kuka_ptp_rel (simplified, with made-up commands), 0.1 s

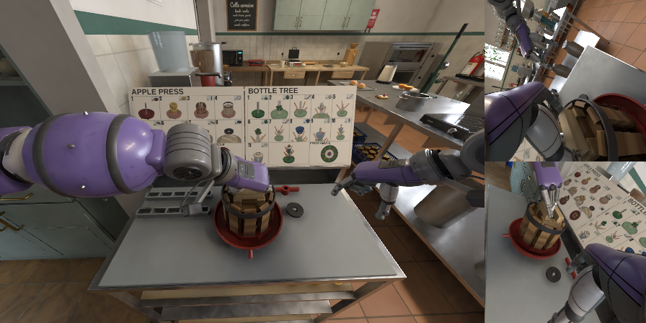R joints 89 109 -74 131 104 -49 -17, 323 -343 196, 0 0 -100, 82 57 0, 58, tips 15 -3 125, 15 97 125, 6 43 74, -10 40 66. L joints 112 27 -96 118 68 -44 -7, 414 -97 196, 46 -8 -88, 17 99 0, 47, tips 15 -5 124, 15 -90 125, 6 -45 63, -10 -43 56. Torso joints 492. Base. Head -12 38. Camera 137 -18 517, 77 -16 -61, -21 -98 0

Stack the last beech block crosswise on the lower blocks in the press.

R: PTP_REL {A1 0.00, A2 -0.01, A3 0.02, A4 0.03, A5 -0.03, A6 -0.01, A7 0.05}
R: GRIP(58.4)
L: PTP_REL {A1 -0.15, A2 0.57, A3 0.07, A4 -0.02, A5 1.28, A6 0.76, A7 -1.29}
L: GRIP(32.3)
